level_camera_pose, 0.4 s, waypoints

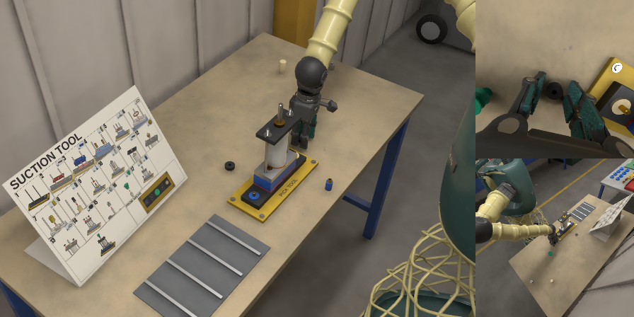R 203 1037 1175, 0 100 0, -46 0 -89, 44. Base. Camera 1058, 0 69 72, 100 -1 0
R551759544500600500454500411044 B500500500

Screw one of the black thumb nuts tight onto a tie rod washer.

R551759544500600500454500411000
